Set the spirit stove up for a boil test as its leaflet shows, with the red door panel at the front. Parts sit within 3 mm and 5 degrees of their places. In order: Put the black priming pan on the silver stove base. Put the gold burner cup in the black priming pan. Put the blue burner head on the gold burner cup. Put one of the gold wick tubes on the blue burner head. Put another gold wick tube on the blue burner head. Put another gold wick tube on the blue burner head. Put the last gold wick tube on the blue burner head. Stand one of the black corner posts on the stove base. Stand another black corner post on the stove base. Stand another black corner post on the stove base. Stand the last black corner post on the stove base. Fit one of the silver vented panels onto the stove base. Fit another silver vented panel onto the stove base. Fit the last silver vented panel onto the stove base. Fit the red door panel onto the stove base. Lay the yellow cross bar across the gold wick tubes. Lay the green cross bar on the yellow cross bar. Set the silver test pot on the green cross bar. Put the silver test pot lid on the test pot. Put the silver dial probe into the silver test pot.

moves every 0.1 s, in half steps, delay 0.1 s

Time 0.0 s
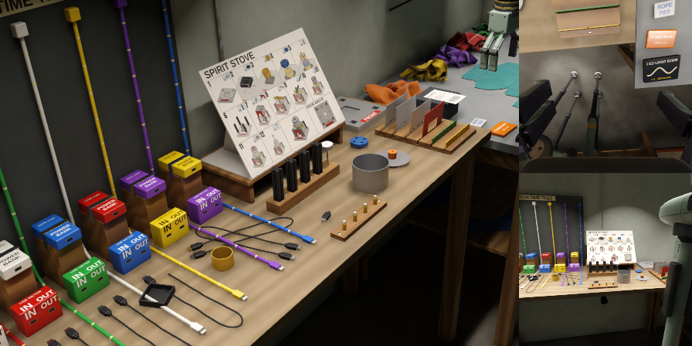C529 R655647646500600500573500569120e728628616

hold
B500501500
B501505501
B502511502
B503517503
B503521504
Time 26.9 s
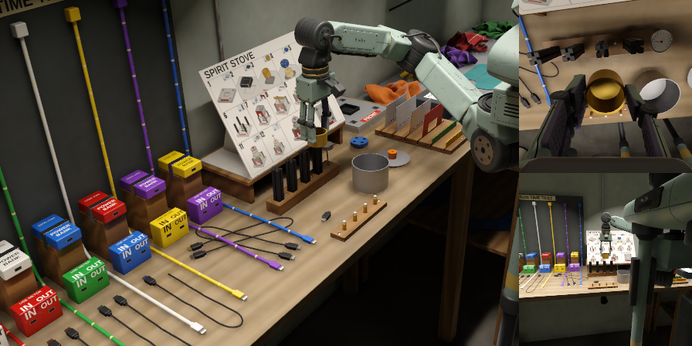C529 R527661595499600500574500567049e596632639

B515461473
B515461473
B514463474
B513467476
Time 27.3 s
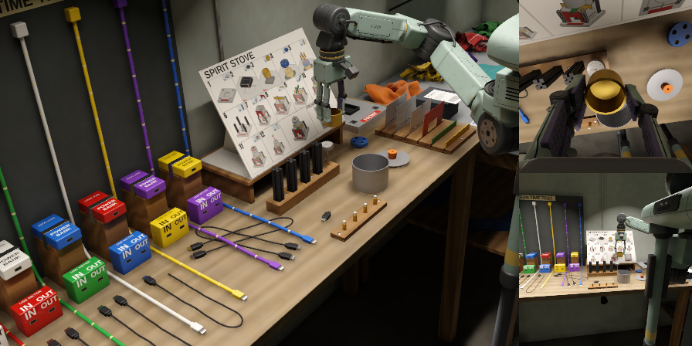C529 R538661619499600500579500561049e612632661

B511472480
B509479485
B506486490
hold
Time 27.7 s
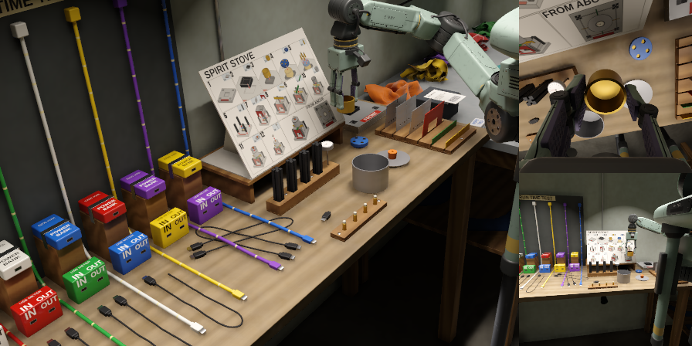C529 R550661641499600500583501556049e625632676

hold
hold
hold
hold
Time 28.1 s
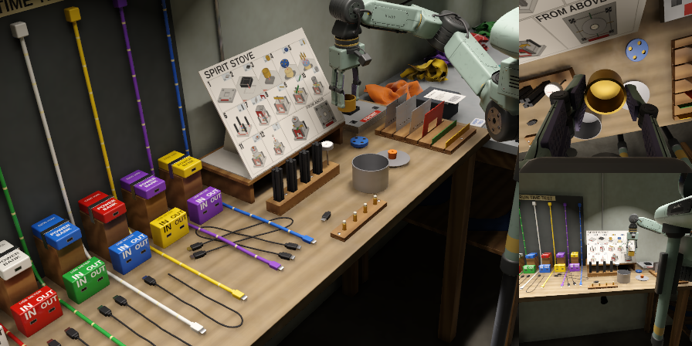C529 R550661642499600500583500556049e627632678

hold
hold
R512500517e526488502
R529504537e552480504
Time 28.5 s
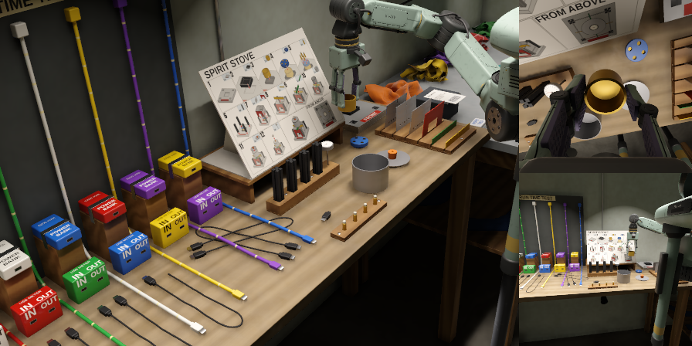C529 R550661642499600500583500556049e627632678

R546506562e570496513
R551510581e571518519
R551516599e580506510
R547522611e578500503
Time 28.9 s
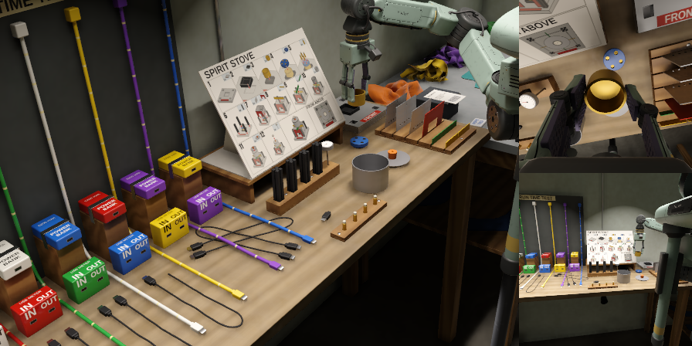C529 R560663657499600500583501556049e640632681

R528526612e551514506
R512534617
R496542615e507520508
R484548614e494502501
